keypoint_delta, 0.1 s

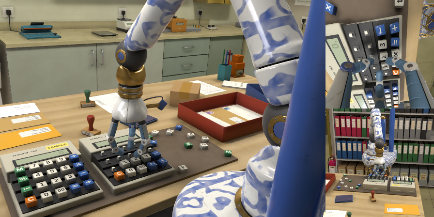R -65 406 744, 0 100 0, -7 0 -100, 31, tips 0 -24 147, 22 12 147, -19 11 146. Base. Camera 487, 2 36 93, 100 -6 0

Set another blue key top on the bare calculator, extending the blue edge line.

R519491551513500501483499498t500501499i500500500m499501501 B500500500
